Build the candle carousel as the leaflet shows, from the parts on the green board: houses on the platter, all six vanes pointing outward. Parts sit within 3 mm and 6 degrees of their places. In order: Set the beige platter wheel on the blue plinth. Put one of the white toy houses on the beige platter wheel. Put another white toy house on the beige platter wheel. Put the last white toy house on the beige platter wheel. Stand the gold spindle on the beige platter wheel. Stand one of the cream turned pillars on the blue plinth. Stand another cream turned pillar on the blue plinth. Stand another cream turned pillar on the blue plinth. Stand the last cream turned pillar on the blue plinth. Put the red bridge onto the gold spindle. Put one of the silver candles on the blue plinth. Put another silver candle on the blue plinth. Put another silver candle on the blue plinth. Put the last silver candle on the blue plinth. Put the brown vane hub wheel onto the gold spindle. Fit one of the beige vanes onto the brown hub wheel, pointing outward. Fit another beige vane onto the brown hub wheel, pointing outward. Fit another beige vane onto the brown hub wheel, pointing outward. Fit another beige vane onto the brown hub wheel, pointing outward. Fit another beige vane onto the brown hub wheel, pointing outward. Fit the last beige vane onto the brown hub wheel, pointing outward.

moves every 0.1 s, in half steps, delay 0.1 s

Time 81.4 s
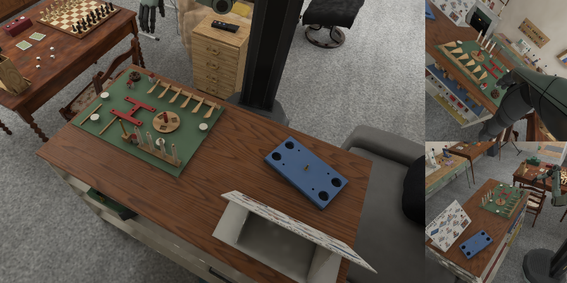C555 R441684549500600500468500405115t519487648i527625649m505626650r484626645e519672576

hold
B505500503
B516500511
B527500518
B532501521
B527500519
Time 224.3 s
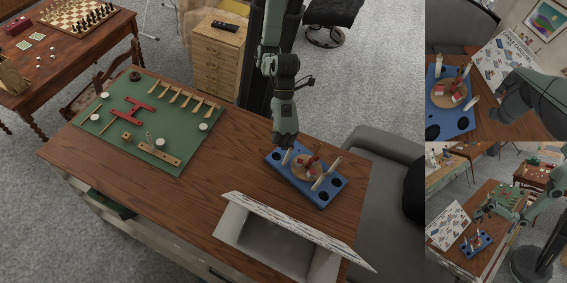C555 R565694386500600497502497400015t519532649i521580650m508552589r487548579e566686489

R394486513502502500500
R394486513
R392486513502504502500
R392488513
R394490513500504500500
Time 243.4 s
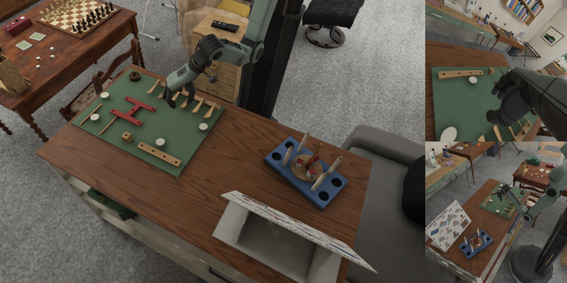C555 R472704438499600500401499484041t520526649i531586650m508586650r487548580e549690507

R404534529500536500500t500502500r500501500
R404536529500536500500t500504500i500498500m500498500r500500498
R404536529502536502500t500500501i500499500m500499500r500500501
R406536529502536502500t500499500r500500501
R406536531500538502500i500501500m500501500
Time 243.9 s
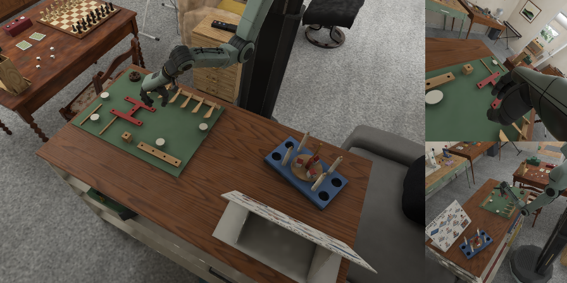C555 R446713447500600500402500518035t520529649i531584650m508584650r487548579e537685501

R406538531500536502500
R410538529500532502500
R420536527500524502500
R434532523500516502500
R456528514500508504500
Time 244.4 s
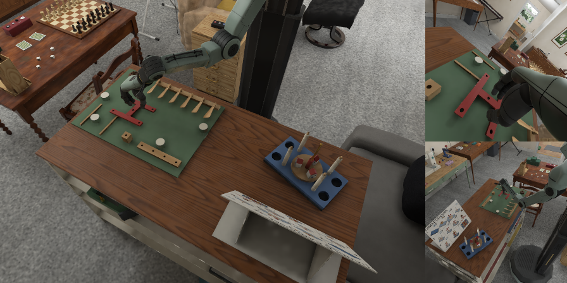C555 R422724455501600500411501545038t519528648i531585650m508585650r487549580e521676496

R476522506
R492514502500502502500
hold
hold
R500510498
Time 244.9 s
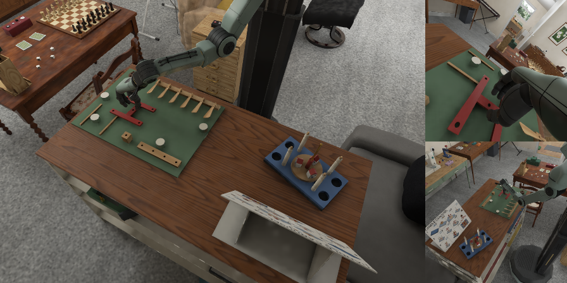C555 R417727456500600500412500548038t519528648i531585650m508585650r487549580e516673495

R500520498
R500528498
R500528500
R500522500
R500514500
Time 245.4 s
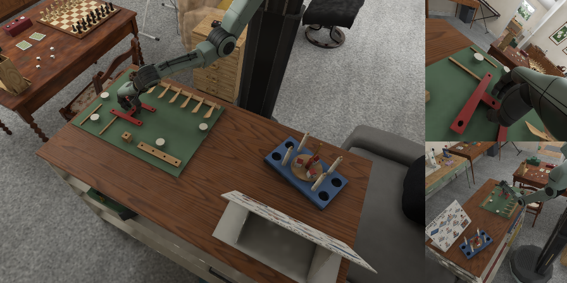C555 R417733456500600500412500548038t519528648i531585650m508585650r487549580e516673495

hold
R500502500
Rt500501500i500499500m500499500
Rt500504500i500496500m500495500
hold
Rt500504500i500496500m500495500
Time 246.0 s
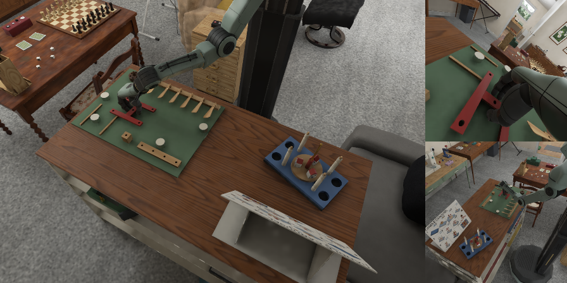C555 R417735456500600500412500548034t519529649i531582650m508582650r487549580e516672495

Rt500504500i500496500m500495500
Rt500504500i500496500m500495500
Rt500505500i500496500m500495500
Rt500505500i500496500m500495500
Rt500506500i500496500m500495500
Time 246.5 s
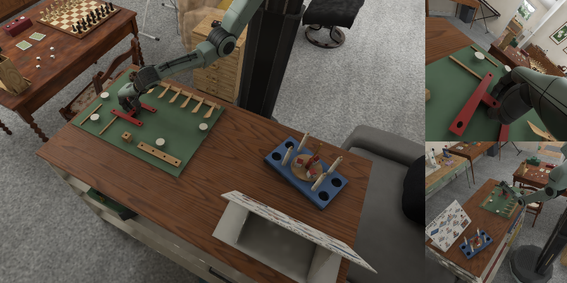C555 R417735456500600500412500548024t519532649i531576650m508575650r487549580e516672495

Rt500501500i500496500m499500500
Ri500496500m500501499
Rt500506499i499500500m500498499
Rt501510498i499499499m500495499r500500498
Rt501514497i499497499m500494499r500500496
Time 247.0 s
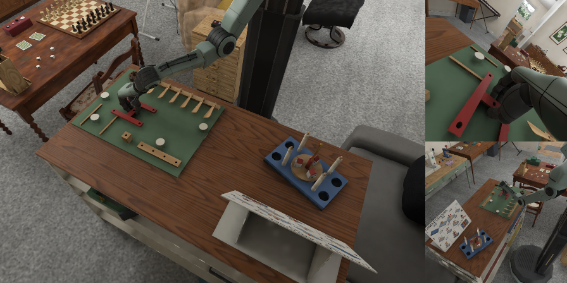C555 R417734456500600500412500548021t519533649i530574650m508573650r487549580e516672495

Ri500496499m500494498
Ri500495499r500500496
Rr500500497
Rr500500497
Rr500501497
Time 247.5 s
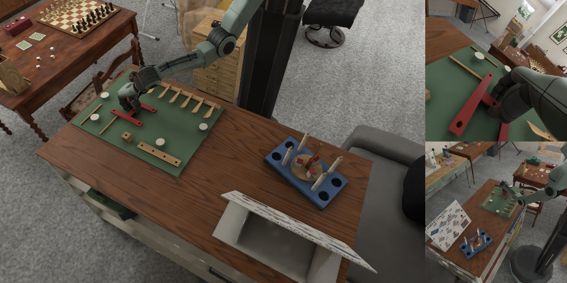C555 R417734456500600500412500548020t519534649i531573650m509573650r487549574e516672495

R500500500
R502488500r500501497
R508472496500498500500
R528458488500492500500r500501497
R548450478500486500500
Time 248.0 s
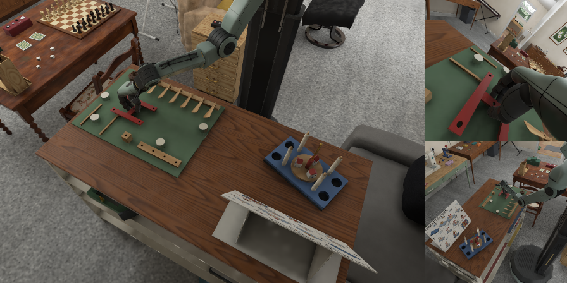C555 R418730455500600500412500547020t519534649i531573650m509573650r487550570e517673495

R562448475502476500500
R564448471502466500500m499494498r500501499
R564454471502462498500
R562456473502462498500
R564456469502460498500
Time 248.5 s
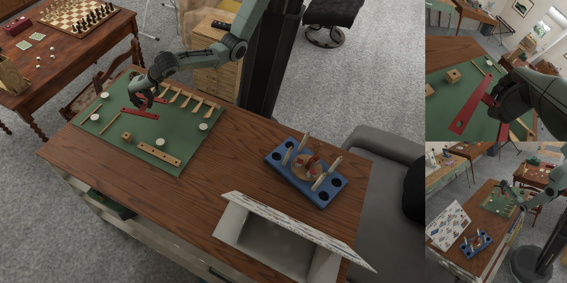C555 R435717448499600501402499521019t519534649i531573650m508573650r487552568e529681499

R568454467502460498500
R572454467500460498500
R574454467500460498500
R576452463502460498500
R580454463502462498500
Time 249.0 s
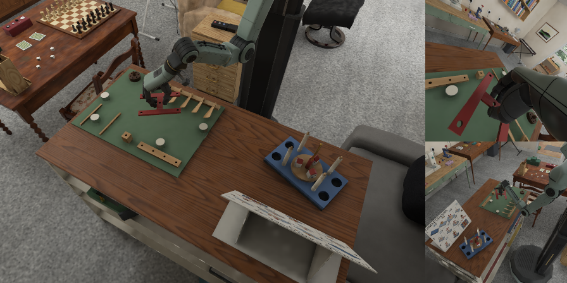C555 R454704440498600502401499484019t519534649i531573650m508573650r487552568e538686502

R584454459502460498500
R586454459502460498500
R590454459502460498500
R592456457500460498500
R594458455500460498500
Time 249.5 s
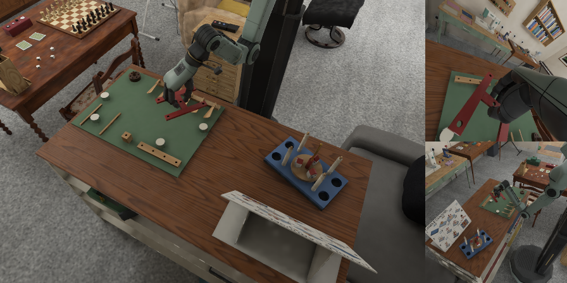C555 R478691429497600503414499449019t519534649i531573650m508573650r487552568e544687501

R596460455502460498500
R598462453502460498500
R598464453502460498500m500493497
R598466453500460498500
R600468453500460498500
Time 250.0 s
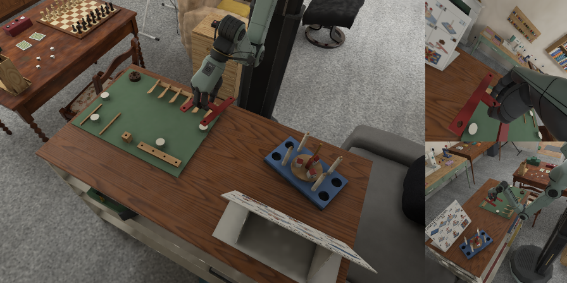C555 R504681417495600503438500421019t519534649i531573650m508573650r487552568e548686495

R602472455500460498500
R600476455500460500500
R600480455502460500500
R598484455502462498500
R596488457500462498500
